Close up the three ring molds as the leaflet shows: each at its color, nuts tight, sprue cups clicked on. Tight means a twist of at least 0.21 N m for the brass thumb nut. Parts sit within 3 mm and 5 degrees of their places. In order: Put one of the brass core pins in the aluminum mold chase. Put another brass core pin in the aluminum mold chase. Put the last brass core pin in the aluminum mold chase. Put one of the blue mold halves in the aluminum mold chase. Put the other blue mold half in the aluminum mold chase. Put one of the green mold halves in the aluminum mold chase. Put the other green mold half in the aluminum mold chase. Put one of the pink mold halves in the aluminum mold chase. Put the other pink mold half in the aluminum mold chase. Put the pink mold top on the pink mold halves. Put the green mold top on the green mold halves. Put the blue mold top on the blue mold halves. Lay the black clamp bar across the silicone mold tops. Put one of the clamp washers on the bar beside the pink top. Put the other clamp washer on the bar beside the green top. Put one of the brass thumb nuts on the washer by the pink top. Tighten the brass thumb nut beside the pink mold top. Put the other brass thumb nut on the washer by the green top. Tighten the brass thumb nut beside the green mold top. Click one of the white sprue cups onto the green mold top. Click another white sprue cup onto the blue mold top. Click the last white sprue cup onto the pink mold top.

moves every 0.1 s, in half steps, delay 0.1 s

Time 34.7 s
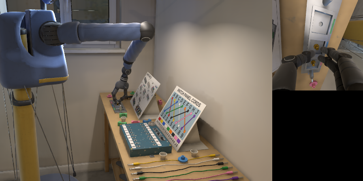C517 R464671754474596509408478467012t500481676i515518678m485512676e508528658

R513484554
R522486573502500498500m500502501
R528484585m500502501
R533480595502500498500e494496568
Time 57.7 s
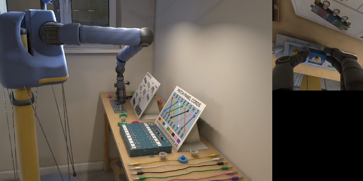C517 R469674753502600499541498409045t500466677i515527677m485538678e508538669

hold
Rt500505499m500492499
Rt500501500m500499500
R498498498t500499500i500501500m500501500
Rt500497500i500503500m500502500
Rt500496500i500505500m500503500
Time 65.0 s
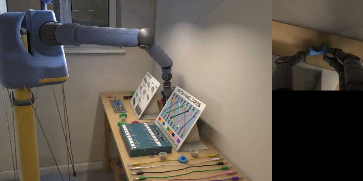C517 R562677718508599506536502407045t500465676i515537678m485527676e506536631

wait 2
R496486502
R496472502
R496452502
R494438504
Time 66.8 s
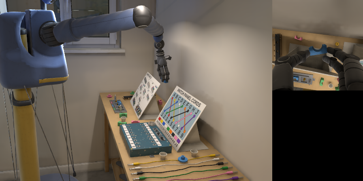C517 R551618725517598511527506404044t500465676i515537679m485526676e499505618

R430440516500506500500e488450508
R422464514498506500500e488448508
R412490516498506502500e496476510
R406512519500506502500e502500510
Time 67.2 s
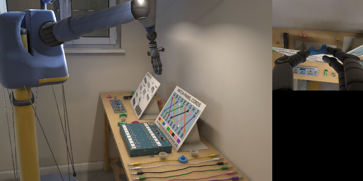C517 R535602729518598510521506402044t500465676i515537679m485526676e496494619

R406532519500506500500e508514514
R409544521500506500500e513518524
R409554523500506502500e515522532
R411558525500508502500e517526538
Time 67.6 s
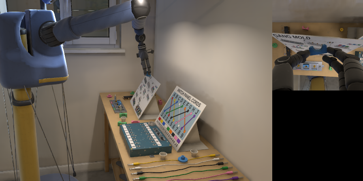C517 R516609733519598509516506402044t500465676i515537679m485526676e498495623

R415562522500508500500e519532543
R417562522500506500500e519534549
R419566520498506502500e520536555
R421568522496506504500e520540563
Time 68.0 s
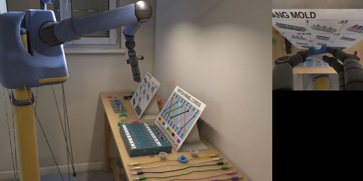C517 R500620738519598508511506401044t500465676i515537679m485526676e502500634

R423568522496506504500e518542568
R423570522498506504500e514544572
R423570522498508502500e514548572
R425568522496508502500
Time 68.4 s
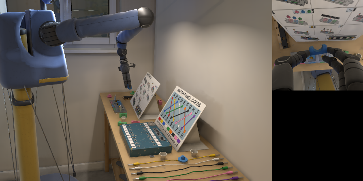C517 R481638743517598504506503400044t500465676i515537679m485526676e506508651

R425568522496506502500
R425568522498506502500
R433560520500504500500
R442552516
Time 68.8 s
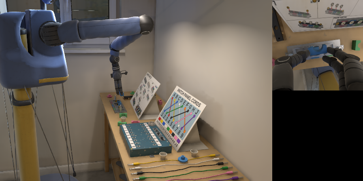C517 R466653747516599501500501400044t500465676i515537679m485526676e507520669

R454542513500502500500t500508499i500487497
R466532509e497530532
R476526507e499524518
R486520502t500507498i500489497m500501500e500520504
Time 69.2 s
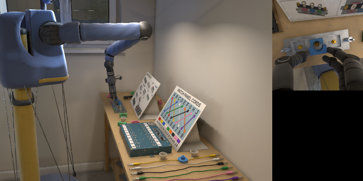C517 R456663750516599500499501400044t500465677i515537678m485526676e507529681

R494512502i500490498
R496506502t500506499m500502501
R496502502i500489498
Rt500507498i500488497m500499500
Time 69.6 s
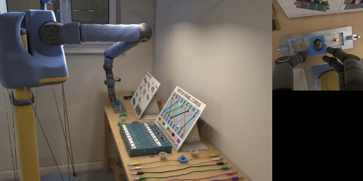C517 R455667751516599501499501400045t500465676i515537678m485527676e506531683

Rt500508498
Ri500488498
R498498500
hold
hold
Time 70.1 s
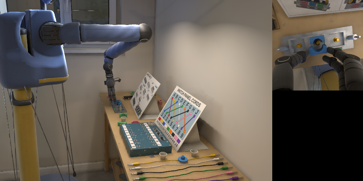C517 R454667751516599501499501400045t500465677i515537678m485527677e507532683

hold
R498500502t500507499i500490498m500501500
R498504502
R498506500
R500508500
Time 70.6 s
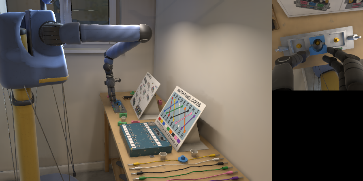C517 R455668751516599501499501400045t500465677i515537678m485527677e507532683

R502508500t500506498
R502508502
R502506502m500501500
R504502502t500507499i500489498
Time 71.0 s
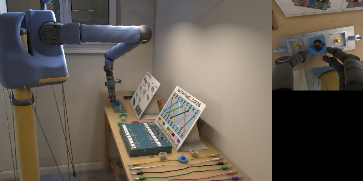C517 R455670751515599501499501400045t500465677i515537678m485528677e507534682

R504500502t500509498i500487497m500498500
hold
R498500500
R498502500i500488498
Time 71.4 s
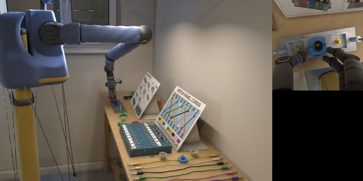C517 R457671751516599501499501400045t500465676i515537678m485527677e507535682

R496504500
R496504502t500507499i500489498m500501500
R498506502t500506499i500490498m500502500
R498508500t500505499
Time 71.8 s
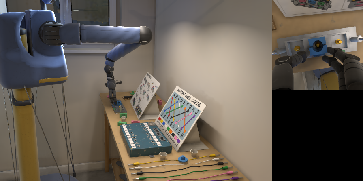C517 R456672751516599501499501400044t500465676i515537678m485526677e507536682

R496508500i500491498m500502500
R496506502
R498504502t500506499i500489498
R498498500t500507499i500487497m500499500
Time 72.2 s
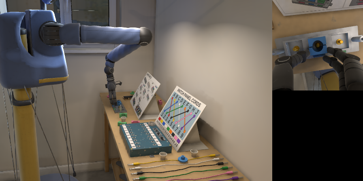C517 R456674751515599501499501400045t500465677i515537678m485528677e507537682

Rt500508499i500486497m500498500
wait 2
Rt500508498
hold
Rt500506498i500490498
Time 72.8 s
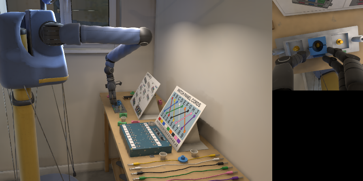C517 R456674751516599501499501400044t500465677i515537678m485526677e507537681

Rt500502500i500497500
R498498500t500499500i500501500m500501500
R498498498t500498500i500502500m500503500
Rt500496500i500503500m500504500
